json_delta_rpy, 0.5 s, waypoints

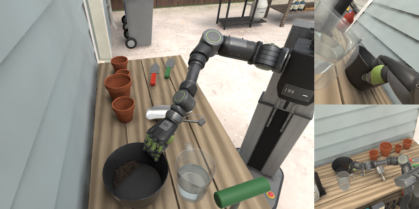R 631 -338 955, 39 -4 -92, 92 -8 39, 4, tips 16 46 112, 24 69 114, 6 63 114, -11 64 110, -28 76 99. Camera 986 -88 1558, -62 -44 -65, -57 82 -2

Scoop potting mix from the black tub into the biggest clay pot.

{"arm": {"position": {"x": -0.1, "y": -0.4, "z": -0.4}, "rotation": {"roll": 0.0, "pitch": -0.1, "yaw": 0.0}, "grip": 0.56, "thumb": {"thumb_x": -0.4, "thumb_y": -25.4, "thumb_z": 1.3}, "index": {"index_x": 1.5, "index_y": 18.8, "index_z": -0.3}, "middle": {"middle_x": 1.1, "middle_y": 16.6, "middle_z": 0.0}, "ring": {"ring_x": 0.0, "ring_y": 15.3, "ring_z": 0.9}, "little": {"little_x": -0.8, "little_y": 12.4, "little_z": -3.8}}}
